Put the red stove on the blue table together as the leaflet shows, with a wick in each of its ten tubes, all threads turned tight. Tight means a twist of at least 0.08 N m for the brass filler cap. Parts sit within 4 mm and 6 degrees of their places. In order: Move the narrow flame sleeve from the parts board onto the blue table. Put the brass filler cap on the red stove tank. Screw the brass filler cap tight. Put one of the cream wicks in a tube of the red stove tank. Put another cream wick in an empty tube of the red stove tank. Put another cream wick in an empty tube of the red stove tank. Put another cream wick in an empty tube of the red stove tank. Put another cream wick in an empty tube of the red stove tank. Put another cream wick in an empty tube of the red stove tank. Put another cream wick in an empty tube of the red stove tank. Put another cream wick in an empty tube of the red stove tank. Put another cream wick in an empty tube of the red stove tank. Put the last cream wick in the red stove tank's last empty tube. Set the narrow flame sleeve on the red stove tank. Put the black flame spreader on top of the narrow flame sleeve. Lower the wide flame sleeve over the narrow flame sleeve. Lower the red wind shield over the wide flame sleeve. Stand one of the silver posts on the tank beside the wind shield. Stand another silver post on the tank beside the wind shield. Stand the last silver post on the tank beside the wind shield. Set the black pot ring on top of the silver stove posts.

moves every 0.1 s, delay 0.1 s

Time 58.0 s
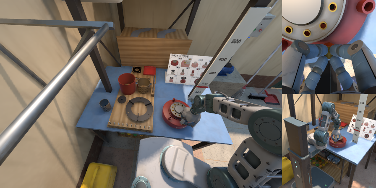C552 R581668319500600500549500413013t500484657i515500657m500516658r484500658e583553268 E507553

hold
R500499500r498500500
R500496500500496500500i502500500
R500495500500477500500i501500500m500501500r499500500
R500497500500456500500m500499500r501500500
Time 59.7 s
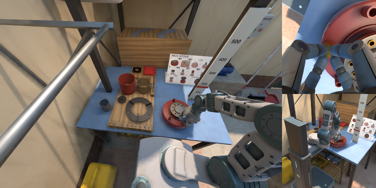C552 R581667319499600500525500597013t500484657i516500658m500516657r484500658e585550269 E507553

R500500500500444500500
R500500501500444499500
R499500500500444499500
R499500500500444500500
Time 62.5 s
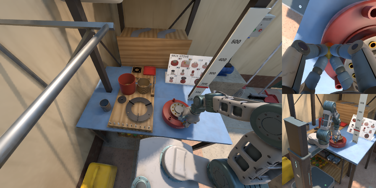C552 R581669319500600500545500589012t500484657i516500657m500515657r484500658e584551270 E507553

R500503500500557501500
R500503499500557501500
R500503500500557500500t500500501e497504498
R500503500500558500500m500502501
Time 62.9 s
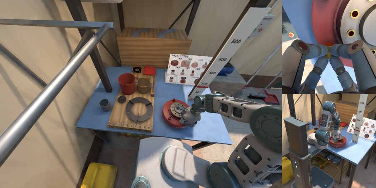C552 R581669319499600500596500528013t500484657i516500658m500515657r484500658e584552269 E507553

R500503500500558500500
R500503500500557500500r500500499
R500503500500557500500
R501503500500554500500
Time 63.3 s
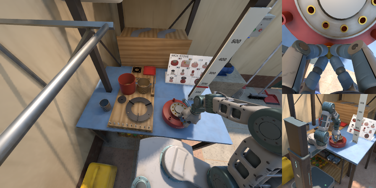C552 R581669319500600500586500449013t500484658i516500658m500516657r484500658e583553268 E507553

R501503500500535500500t500499500
R501503500500514500500r500500501
hold
hold
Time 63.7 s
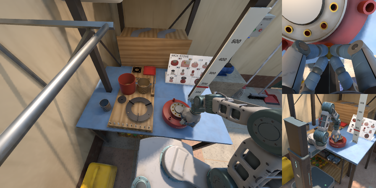C552 R582669319500600501550501414013t500485657i515500657m500516657r484500657e583553268 E507553

R500499500
R500496500500497500500i501500500
R500496500500478500500
R500497500500457500500m500499500
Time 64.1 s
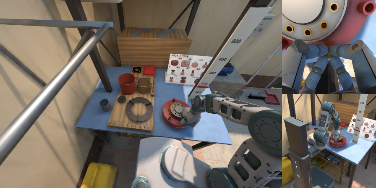C552 R581668319500600501555501416014t500484657i516500657m500517658r484500658e583553267 E507553

R500499500500446500500e501498500
R500500500500444500500
R500500500500444500500
R500500500500444500500
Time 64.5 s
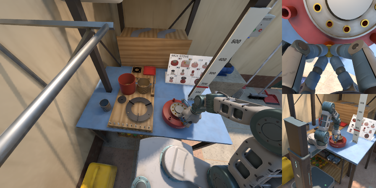C552 R582668319500600501598500478014t500484657i516500657m500516658r484500658e584552268 E507553

R500500500500444500500
R500500500500444500500
R500500500500444500500e501499502
R500500500500444500500
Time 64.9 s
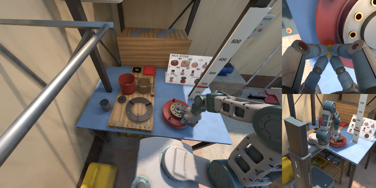C552 R581668319499600500583500556013t500484657i516500657m500516658r484500658e585551269 E507553

R500500499500443500500
R500501501500443500500
R500501501500444499500
R500500500500444499500e499500500
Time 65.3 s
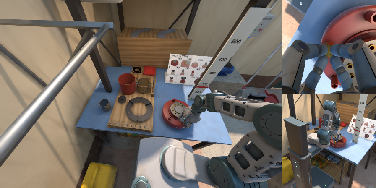C552 R581668319499600500515500599013t500484657i516500657m500516658r484500658e585550270 E507553

R500499500500444500500
R500500499500444500500
R500501500500444500500
R500500500500444499500
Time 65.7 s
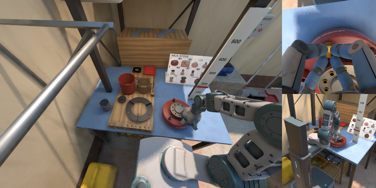C552 R581668319500600500438500578013t500484657i516500657m500516658r484500658e585550270 E507553

R500500500500444499500
R500500500500444500500
R500500501500444500500
R500500500500444500500
